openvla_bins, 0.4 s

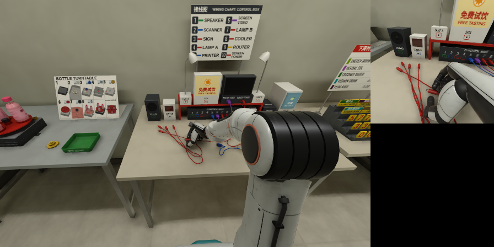R 13 107 882, -51 64 57, 12 -60 79, 11, tips 25 43 155, 25 90 156, 9 62 105, -14 57 94, -30 55 85. Base. Head -3 37. Camera 622, 0 -80 -60

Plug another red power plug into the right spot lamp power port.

128 132 123 128 128 128 21 128 128 128 128 128 128 128 128 128 128 128 128 128 128 128 128 128 128 128 128
